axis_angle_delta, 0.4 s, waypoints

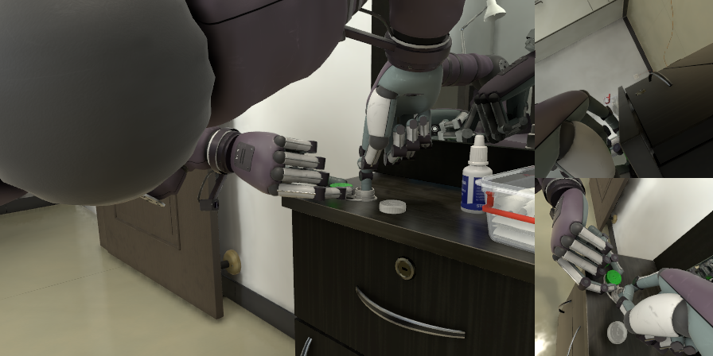R 627 -491 651, -12 -6 -99, 82 55 -14, 0, tips 34 88 106, 28 103 145, 6 31 67, -9 30 62, -21 30 57. L 677 -407 634, 62 -75 -21, 77 64 -1, 7, tips 14 -30 138, 16 -66 139, 7 -38 66, -9 -36 57, -23 -36 52. Camera 92 -680 789, 81 54 -21, 55 -84 -4

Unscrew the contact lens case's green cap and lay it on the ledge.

right position: -0.1 -0.3 -0.6; rotation: -0.67 0.74 -0.09 1.8; thumb: 0.0 0.0 0.0; index: -0.2 -0.3 0.1; middle: 0.0 0.0 0.0; ring: 0.0 0.0 0.0; little: 0.0 0.0 0.0
left position: 0.0 0.1 -0.1; rotation: -0.10 0.31 -0.94 0.6; gripper: 0.0; thumb: 0.2 -1.5 -0.5; index: 0.3 3.4 -1.2; middle: 0.0 0.0 0.0; ring: 0.0 0.0 0.0; little: 0.0 0.0 0.0
